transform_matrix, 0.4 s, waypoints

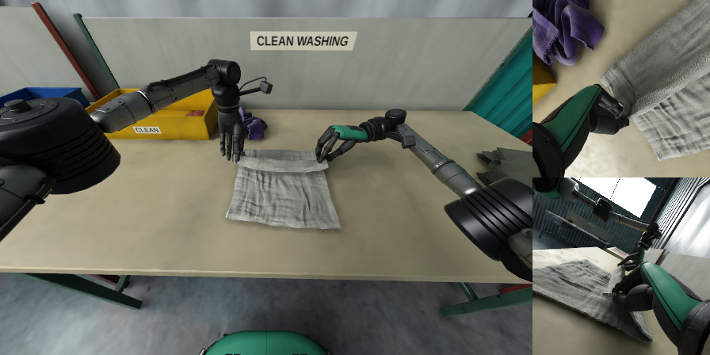R 588 -167 886, -21 60 -77, 2 79 61, 0, tips 17 38 126, 25 52 126, 4 48 126, -12 47 122, -28 49 109. L 592 87 887, -67 1 -74, -74 0 67, 0, tips 15 -38 126, 19 -53 126, 4 -49 126, -12 -47 122, -28 -49 109. Base. Head 0 34. Camera 175 0 1230, 70 0 -72, 0 -100 0
right matrix: -0.978 0.015 -0.206 0.588 -0.114 0.793 0.598 -0.167 0.173 0.609 -0.774 0.886; gripper: 0.000; thumb: 0.017 0.038 0.126; index: 0.025 0.052 0.126; middle: 0.004 0.048 0.126; ring: -0.012 0.047 0.122; little: -0.028 0.049 0.109
left matrix: -0.007 -0.738 -0.674 0.592 -1.000 0.005 0.006 0.087 -0.001 0.674 -0.738 0.887; gripper: 0.000; thumb: 0.015 -0.038 0.126; index: 0.019 -0.053 0.126; middle: 0.004 -0.049 0.126; ring: -0.012 -0.047 0.122; little: -0.028 -0.049 0.109
base: 0.000 0.000 0.000
head: 0.001 0.601

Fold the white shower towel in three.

right matrix: -0.972 0.019 -0.235 0.589 -0.128 0.792 0.596 -0.167 0.198 0.610 -0.768 0.866; thumb: 0.017 0.063 0.116; index: 0.020 0.037 0.120; middle: 0.005 0.042 0.123; little: -0.028 0.050 0.109
left matrix: -0.009 -0.747 -0.665 0.594 -1.000 0.006 0.006 0.088 0.000 0.665 -0.747 0.869; thumb: 0.018 -0.063 0.115; index: 0.020 -0.037 0.120; middle: 0.005 -0.042 0.123
head: 0.003 0.597
